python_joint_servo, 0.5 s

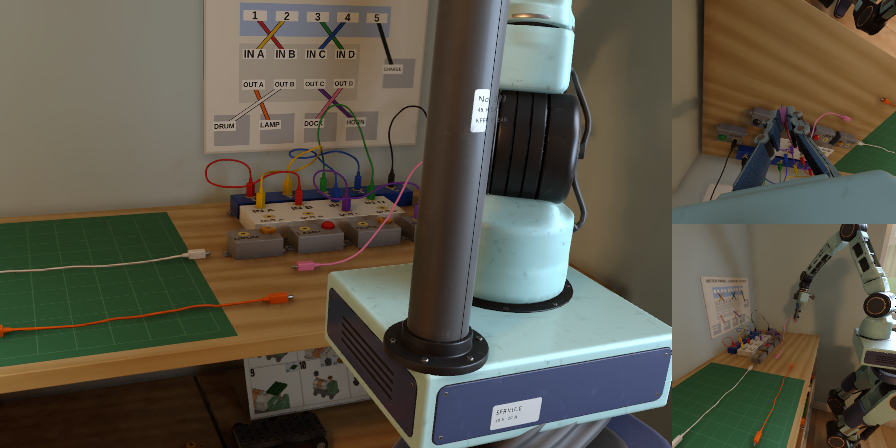R joints 33 24 -4 105 20 49 -87, 463 -236 173, 19 15 -97, -61 80 1, 12. Torso joints 350. Base. Camera -597 453 501, 87 -37 -34, -37 -93 6
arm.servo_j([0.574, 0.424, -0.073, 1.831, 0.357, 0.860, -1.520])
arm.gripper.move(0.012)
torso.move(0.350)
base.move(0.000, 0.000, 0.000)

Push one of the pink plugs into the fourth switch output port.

arm.servo_j([0.684, 0.518, 0.101, 1.849, 0.765, 0.613, -1.619])
arm.gripper.move(0.000)
